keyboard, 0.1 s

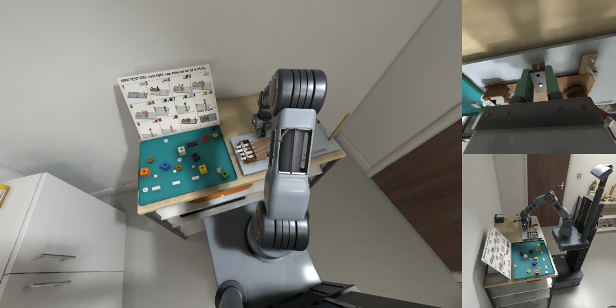R 152 624 567, 0 100 0, 96 0 28, 23. Base. Camera 682, 0 82 57, 100 0 0

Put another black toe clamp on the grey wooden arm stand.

> f2 x23
